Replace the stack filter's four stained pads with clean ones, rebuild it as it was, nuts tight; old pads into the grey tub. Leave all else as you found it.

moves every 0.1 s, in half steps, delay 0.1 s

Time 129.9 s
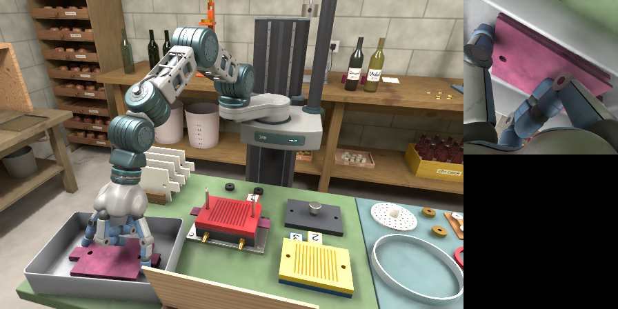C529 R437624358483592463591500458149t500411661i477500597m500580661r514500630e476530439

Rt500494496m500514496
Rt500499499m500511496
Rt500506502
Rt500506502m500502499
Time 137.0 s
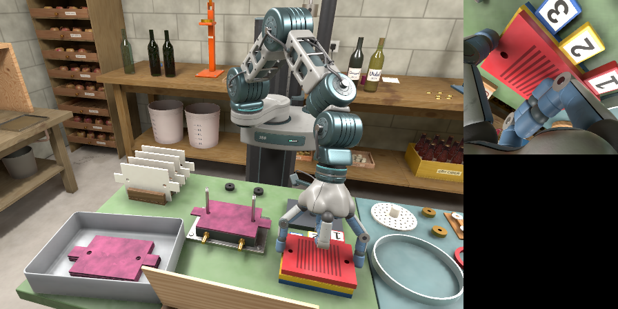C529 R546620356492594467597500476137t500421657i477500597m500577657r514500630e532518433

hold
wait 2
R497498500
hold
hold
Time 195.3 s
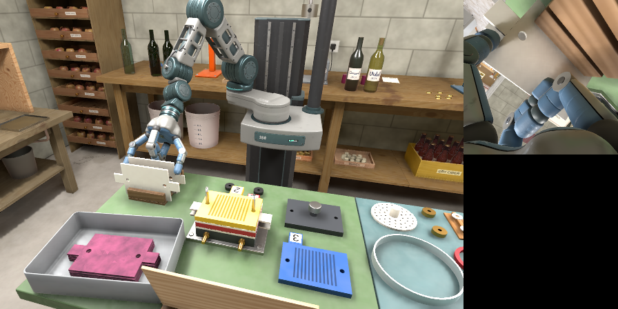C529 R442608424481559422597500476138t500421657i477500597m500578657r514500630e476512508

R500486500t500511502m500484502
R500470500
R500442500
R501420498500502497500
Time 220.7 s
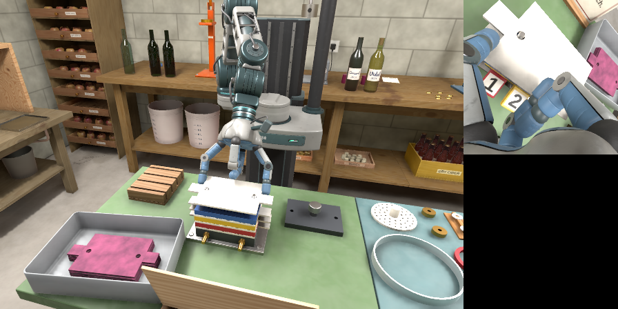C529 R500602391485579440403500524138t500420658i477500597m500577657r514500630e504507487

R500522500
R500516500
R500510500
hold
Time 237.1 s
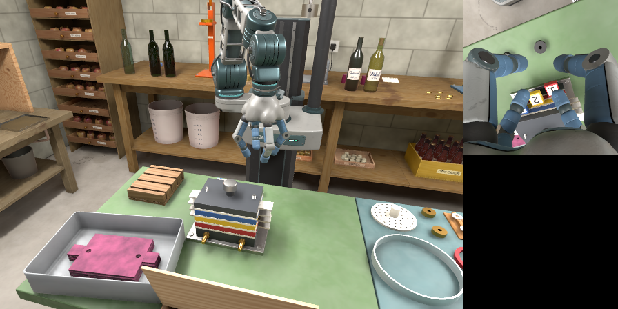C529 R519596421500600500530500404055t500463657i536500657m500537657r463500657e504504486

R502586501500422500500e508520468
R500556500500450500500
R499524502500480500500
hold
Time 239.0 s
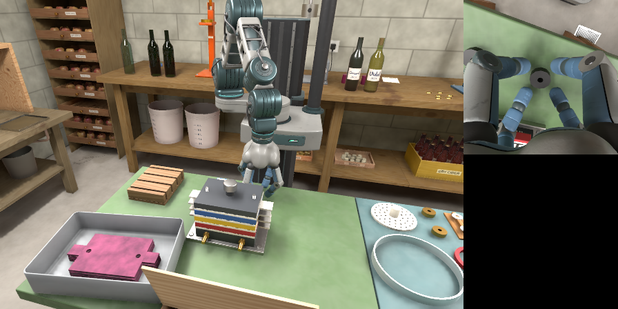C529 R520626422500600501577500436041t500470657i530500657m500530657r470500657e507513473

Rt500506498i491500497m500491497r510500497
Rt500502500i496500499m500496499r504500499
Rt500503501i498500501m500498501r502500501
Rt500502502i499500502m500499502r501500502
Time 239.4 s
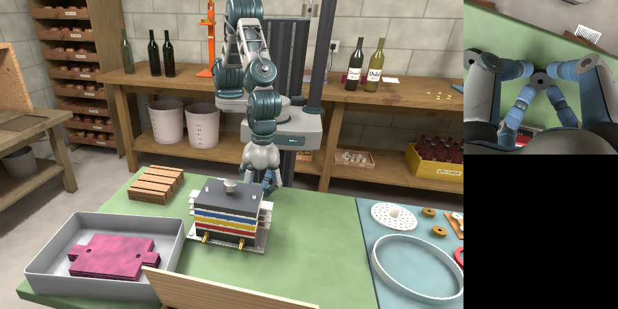C529 R520626422500600500577500436033t500473657i525500656m500525656r476500656e507513473

Rt500504500i498500501r502500501
Rt500506500i496500501m500496501r504500501
Rt500506500i495500500m500495500r505500500
Rt500500499i500500499m500495500r500500499
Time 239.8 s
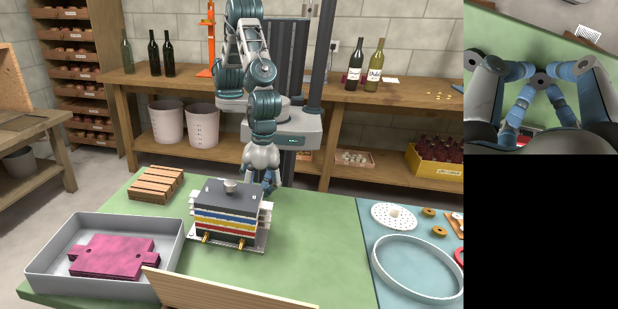C529 R520626422500600500577500436027t500477658i523500658m500523658r477500658e507513473

Rt500503498i494500497m500495497r506500497
Rt500508496i487500494m500488494r513500494
Rt500513494i481500491m500483491r519500491
Rt500509496i487500494m500488494r514500494
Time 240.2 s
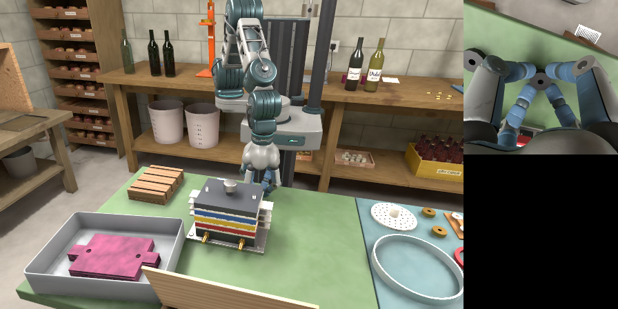C529 R520626422500600500577500436024t500478657i522500657m500521657r479500657e507513473

Rr513500494
hold
hold
R500486500
R500466500
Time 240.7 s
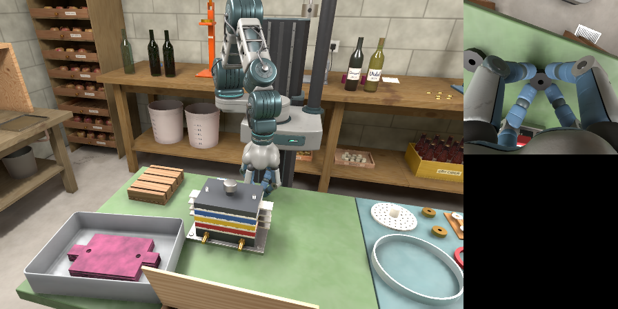C529 R520625422500600500577500436024t500478657i522500657m500521657r479500657e507512474

R500430500
R500402500
R500388500500498500500i487500494m500487494r514500494e488468552
R498386496t500510496i485500493m500485493r516500493
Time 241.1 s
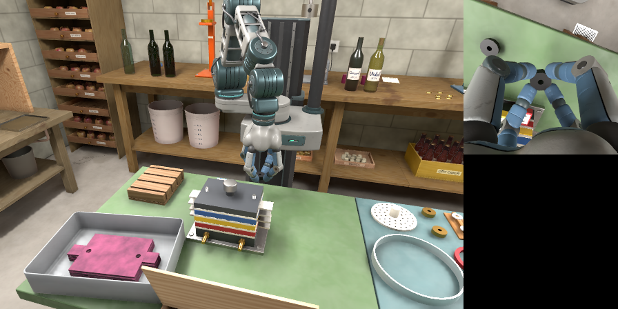C529 R520607422500600500577500436024t500478657i522500657m500521657r479500657e505506483

R496390486t500511495i483500492m500483492r517500491
R494402464i482500491m500483491r518500491
R489432431
R486464405
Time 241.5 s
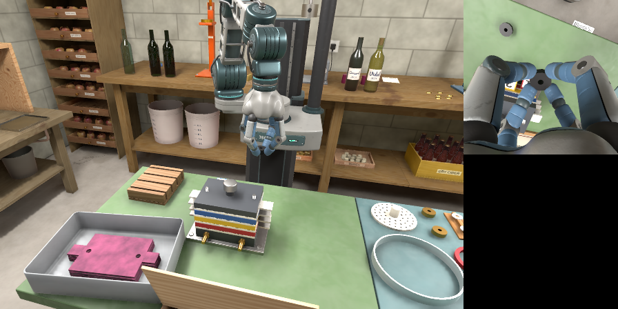C529 R519586414500600500577500437023t500478657i521500657m500521657r479500657e503503482

R483488389
R481498385e503540399
R481500385e505544400
R483504392e506544406
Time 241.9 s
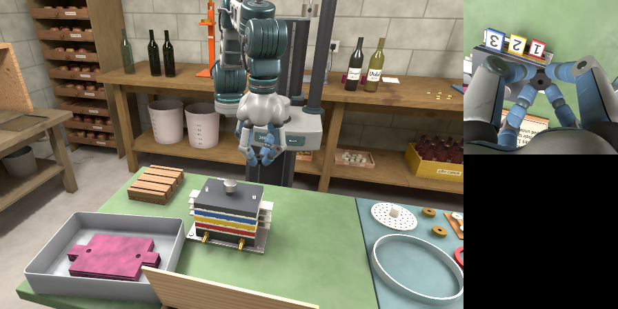C529 R515585393500600501577500437023t500478657i521500657m500521657r479500657e503508466

R487514424
R494522461
R497516487
hold
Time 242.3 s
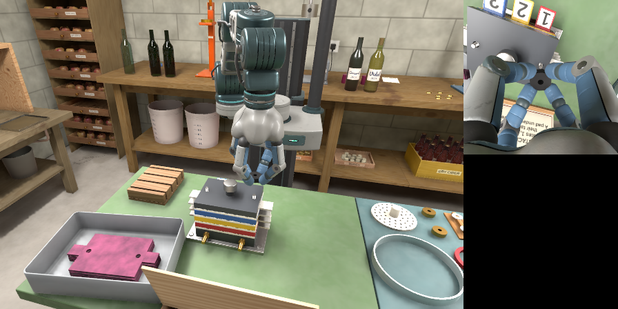C529 R513588380500600501577500437023t500478657i521500657m500521657r479500657e504516451

hold
hold
R501518498
R501536498
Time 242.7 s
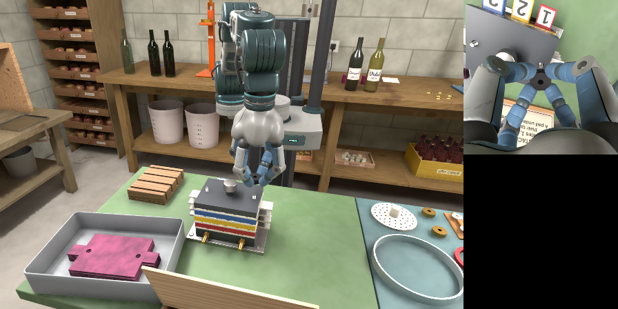C529 R513589380500600500577500437023t500478657i521500657m500521657r479500657e504516451

R501536498500502500500
R500526500
R500514500
R499510502
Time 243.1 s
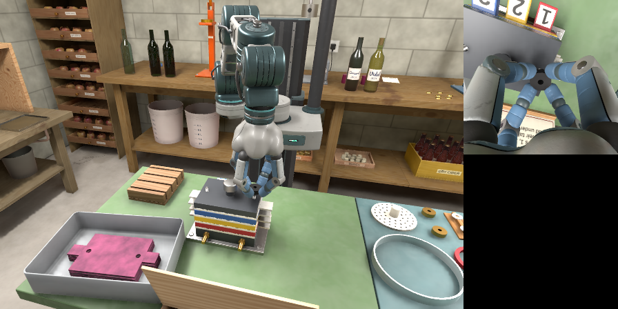C529 R513595379500600500577500436023t500478657i521500657m500521657r479500657e504518450

R500508500
R500508500
R500508500
R500506500
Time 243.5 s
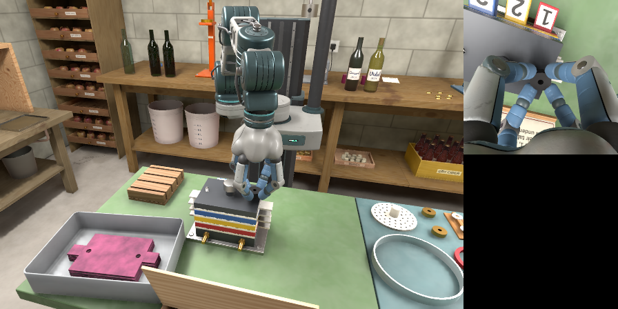C529 R513597380500600500577500436023t500478657i521500657m500521657r479500657e504518450

R500504500
Rt500510496i485499493m500486494r515499493
Rt500508497i487499494m500488495r513499494
Rt500510496i485499493m500486494r515499493
R501502498500506500500t500512495i482499491m500483491r518499491
R500502500500536500500i482499491r518499491
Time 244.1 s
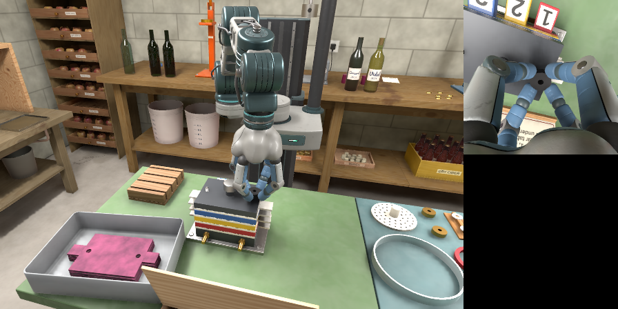C529 R513597380500600500577500436024t500478657i522500657m500521657r479500657e504518450

R500502500500570500500i482499491r518499491
R500502500500586500500i482499491r518499491e500504500
R500502500500582500500i482498492r518498491
R500498500500552500500i482498491r518498491
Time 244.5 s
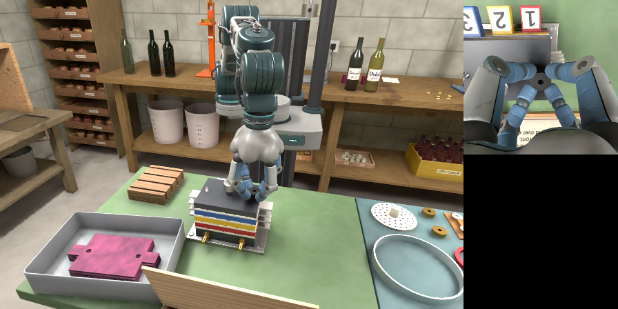C529 R513597380500600500537500407023t500479657i521500657m500521657r479500657e504518450

R500494500500520500500i482498491r518498491
R500492500i482498491r518498491
Ri482498491r518498491
Ri482498491r518498491
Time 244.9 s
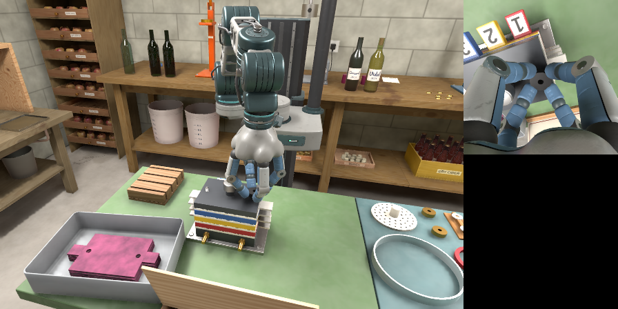C529 R513597380500600500522500402024t500478657i522500657m500521657r479500657e504518450

Ri482498491r518498491
R500494500t500509496i486499494m500487494r514499494
R500496500t500503499i495500498m500496498r505500498
R500500500t500499500i501500500m500501500r499500500
Rt500497500i503500500m500503500r497500500
R500496500t500497500i503500500m500503500r497500500
R500476500
R500456500
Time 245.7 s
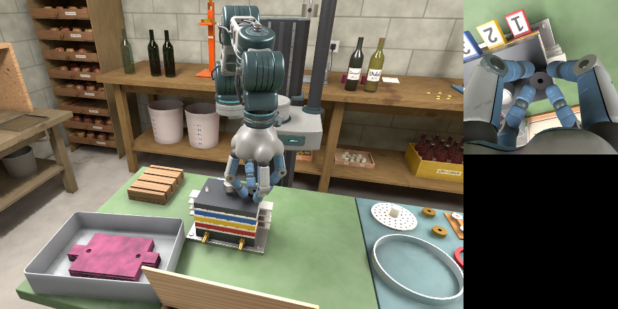C529 R513595380500600500522500402031t500475658i525500658m500525657r475500658e504517450

R500466500m500501500r498500500
R500488500t500499500i501500500m500501500
hold
Rm500501500
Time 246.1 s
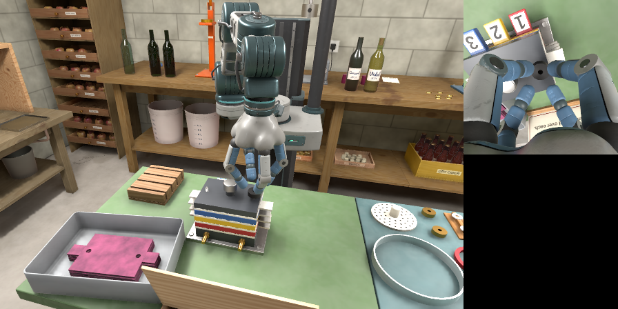C529 R513590379500600500522500402033t500474658i526500658m500526657r474500658e504516451

R502500501500492500500t500506500i495500500m500495500r506500500
R500500500500456500500t500506500m500495500
R500500500500416500500t500506500i495500500m500495500r506500500e498508499
R500500500500396500500t500505500i494500500m500495500r505500500
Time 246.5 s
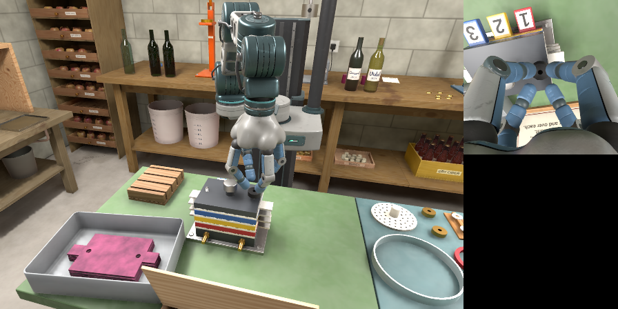C529 R513590379500600500551500414023t500479658i522500658m500521657r479500658e504516451

R500500500500392500500t500503499i497500499m500497499r504500499
R500500500500390500500t500506497i491500496m500491496r510500496
R500500500500390500500t500501500i498500500m500498500r501500500
R500500500499392502500i500500501
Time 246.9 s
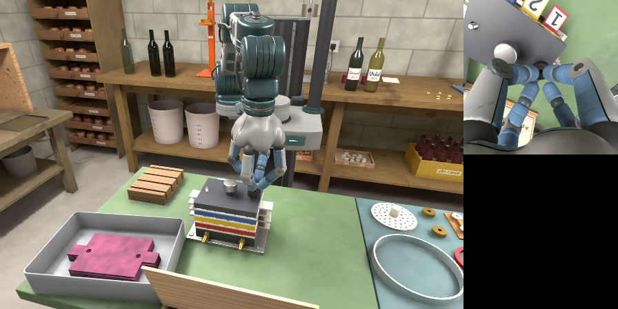C529 R513590379500600500597500478011t500485656i515500656m500515655r486500656e504516451

R500500500499392502500e502504501
R502500501500392500500
R499500502500392500500
R500500500500390500500
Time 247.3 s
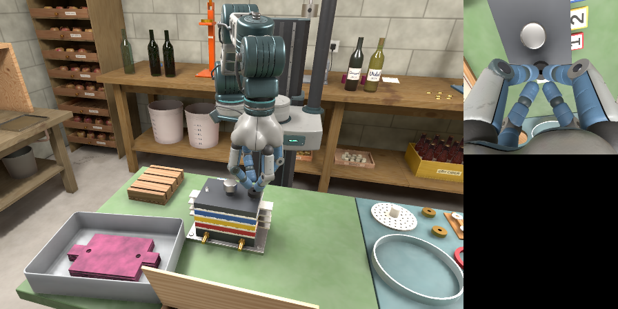C529 R513591380500600500584500555015t500483658i517500657m500517657r483500658e504517451

R500500500499390502500e500508503
R500500500499392502500
R500500500500400500500
R500500500500436500500
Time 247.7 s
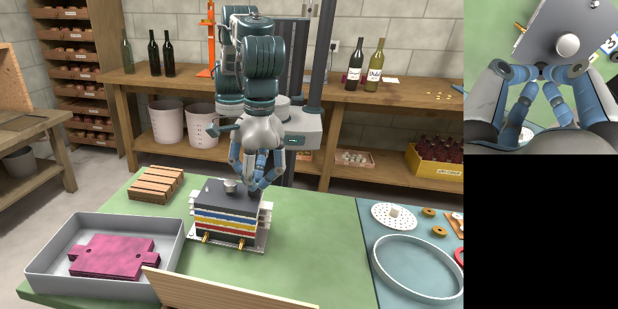C529 R513590380500600500520500598015t500483658i517500657m500517657r483500658e504518451

R500500500500476500500
hold
hold
R500512500
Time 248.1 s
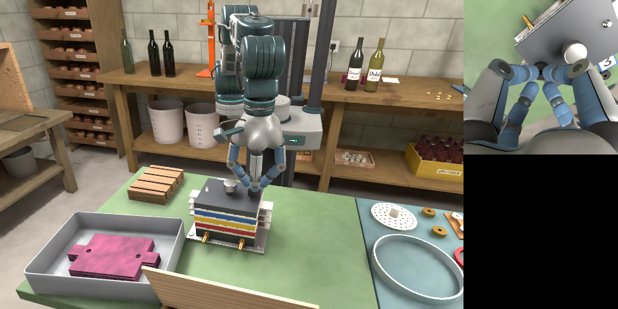C529 R513591380500600500510500600015t500483658i517500657m500517657r483500658e504517451

R500522500
R500524500
R500520500500508500500
R500512500500546500500
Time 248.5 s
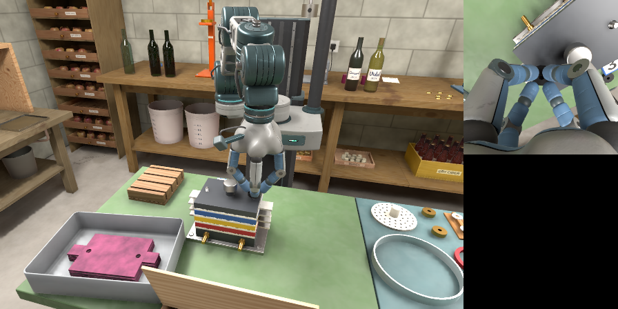C529 R513594380500600500512500599015t500483658i517500657m500517657r483500658e504518450

R500512500500588500500e501504498
R500510500500610500500e501508498
R500510500501614498500
R500510500501614498500i501500501
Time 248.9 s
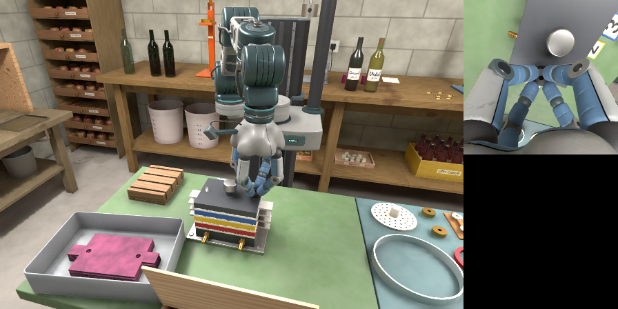C529 R513594380500600499575501567015t500483658i517500657m500517657r483500658e504519451

R500510500501614498500m500500501
R500510500500614500500t500499500
R501510498500614500500e501508498
R501512498501614498500
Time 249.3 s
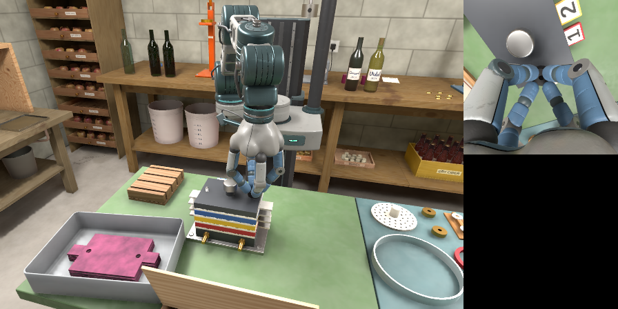C529 R513594380500600499600500500015t500483658i517500657m500517657r483500658e504518450

R500512500501614498500i502500502
R501510498500614500500m500501501
R501510498500614500500m500502501
R501512498500614500500e502506501
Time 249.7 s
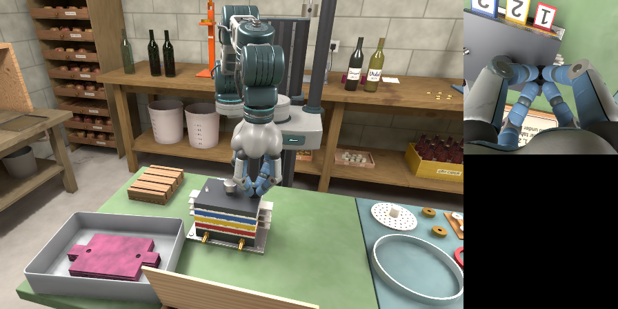C529 R513594380500600499559499419015t500482658i516500657m500516658r483500658e504517450

R501512498501614498500t500501500
R501512498501614498500i503500502
R501512498502614501500
R501510498502614501500i504500502
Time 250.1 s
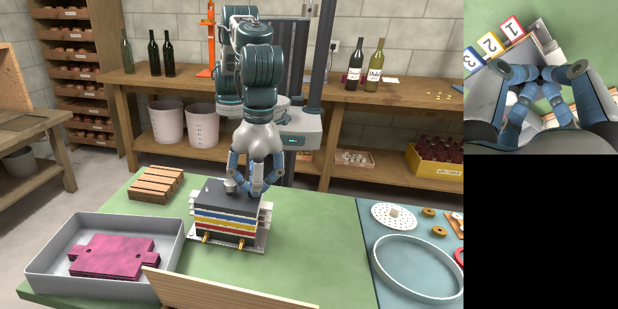C529 R513594380500600500479500402015t500483658i516500657m500516658r482500658e504517450

R501512498500614500500m500503501e500506503
R501512498500614500500i505500502r501500500
R501510498500614500500
R501510498501614498500
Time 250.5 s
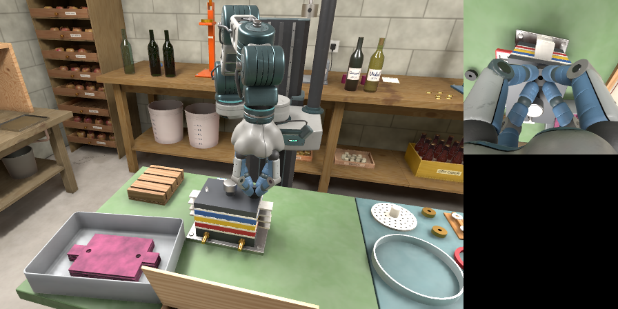C529 R513595380500600500414499450015t500483658i516500657m500517657r482500658e504517450

R500510500501614498500i506500502r501500499
R501510498500614500500e501506498
R501510498500614500500
R500510500500614500500i505500502m500503501
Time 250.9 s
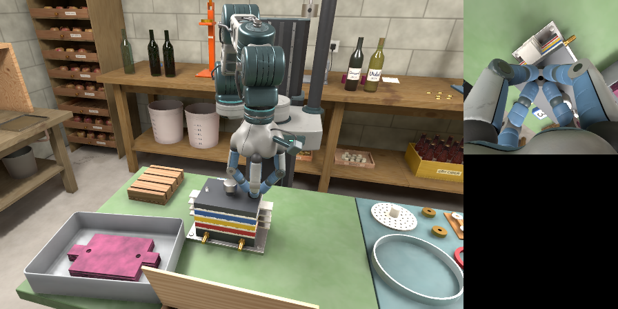C529 R513595380500600499405500530015t500483657i519500658m500517657r483500657e504517450

R498510499501614498500
R500510500501614498500i500500501
R500510500500606500500i497500499r501500500e501502498
R500510500500566500500i496500498e500506500
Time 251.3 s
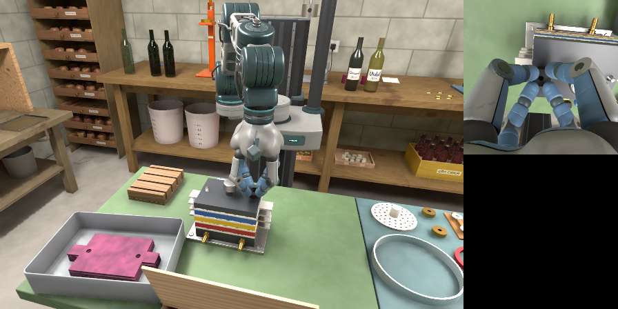C529 R513595380500600500457500590015t500483657i521500659m500517657r483500657e504516450

R500510500500526500500t500499500i496500498
Ri496500498
hold
R501508498i496500499m500503502
R501496498i496500498
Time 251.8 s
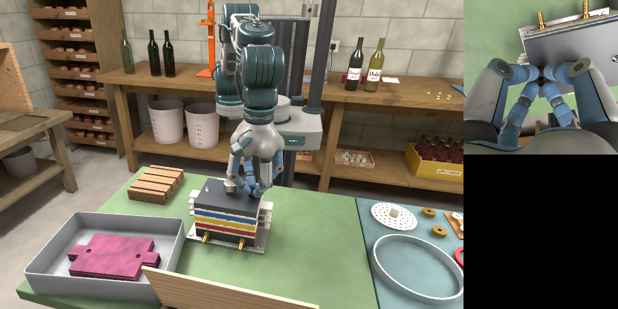C529 R513595380500600499467501594015t500483657i519500658m500517657r483500657e504517450

R500486500500492500500
R500486500500454500500i498500499
R500492500500412500500i501500500m500499499r499500500
R500500500500392500500i501500501m500498499
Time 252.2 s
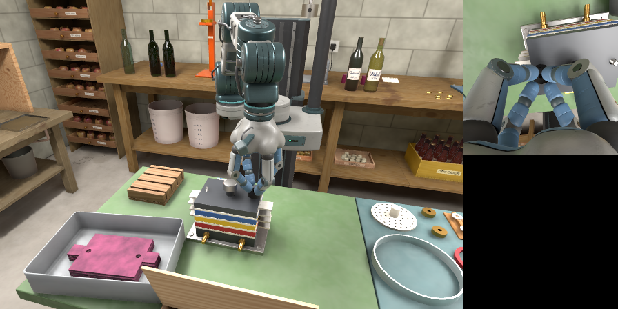C529 R513593380500600500446500584018t500483657i516500656m500520659r484500657e504516450

R500502500500388500500e498506499
R500500500500388500500i501500501
R500500500500388500500
R500502500500386500500
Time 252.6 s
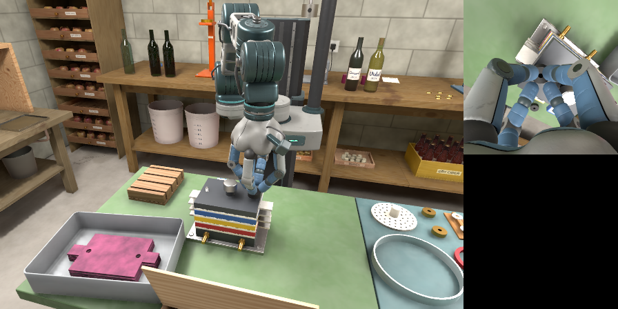C529 R513593380500600500402500518016t500483657i517500657m500518658r483500657e504516450

R500502500500386500500e499506502
R500500500500388500500
R500500500500388500500
R500500500499388502500
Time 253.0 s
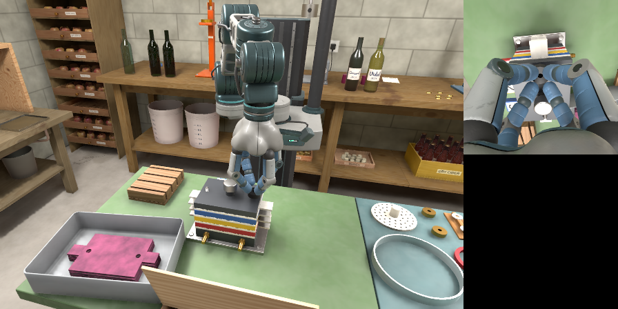C529 R513593380500600500421500438016t500483657i517500658m500518658r483500657e504517450

R500502500499388502500
R500502500500388500500e498506499
R500502500502388501500
R500500500502388501500
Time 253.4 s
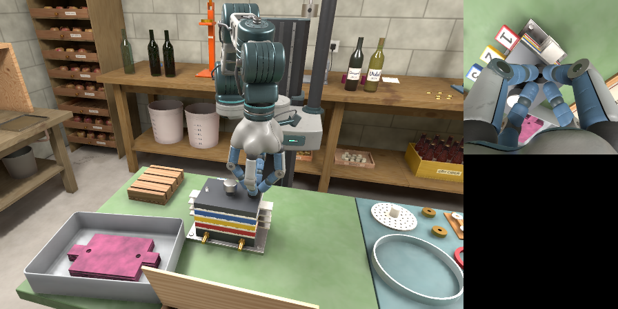C529 R513593379500600500493500400016t500483657i517500658m500518658r483500657e504517450

R503500500500388500500e500504500
R500502500500388500500
R497500500500386500500
R500500500500386500500
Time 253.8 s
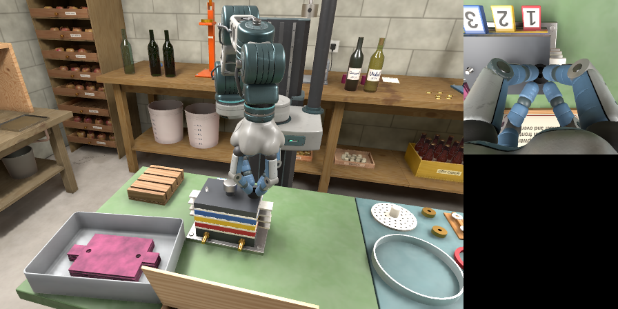C529 R513593380500600500561500421016t500483657i517500658m500518658r482500657e504518450

R501502498499388502500e502504504
R500500500499388502500
R500500500500388500500
R500500500500388500500
